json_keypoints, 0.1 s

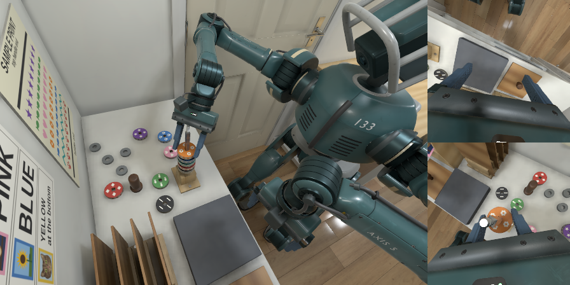R 483 -197 170, 46 28 -85, 52 -85 0, 53. L 435 84 167, 0 0 -100, 0 100 0, 110. Base. Camera 680 88 637, -46 -44 -77, -79 60 13
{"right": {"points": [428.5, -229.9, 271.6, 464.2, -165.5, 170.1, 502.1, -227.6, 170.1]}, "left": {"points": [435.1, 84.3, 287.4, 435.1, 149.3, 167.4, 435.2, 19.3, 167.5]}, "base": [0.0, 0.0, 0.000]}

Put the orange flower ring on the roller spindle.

{"right": {"points": [428.5, -229.8, 270.7, 460.2, -159.1, 169.1, 506.0, -234.0, 169.2]}, "left": {"points": [435.2, 84.2, 287.4, 435.1, 149.2, 167.4, 435.2, 19.2, 167.4]}}
